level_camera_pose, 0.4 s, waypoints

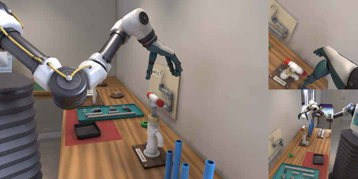R 111 141 768, 8 100 1, 91 -8 40, 96, tips 15 -12 123, 21 106 124, 4 106 125, -13 107 122, -28 104 102. Base. Camera 1313, 1 26 97, 100 -3 0
R528535442508600501591492540096t500500500i500500500m500500500r500500500l500500500 B500500500

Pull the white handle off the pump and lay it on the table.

R523540449500600500589500546096
